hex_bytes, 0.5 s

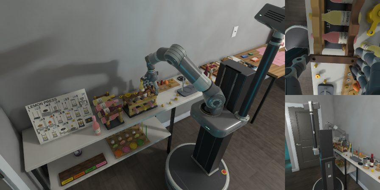R 68 938 1282, 4 100 1, -51 1 86, 131, tips 0 -76 176, 30 71 179, 0 79 178, -30 70 179. Base. Camera 1906, -1 62 79, 100 1 0

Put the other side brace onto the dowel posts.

8077F987F8008008003C48007FA800800800800800800800800800800800800800
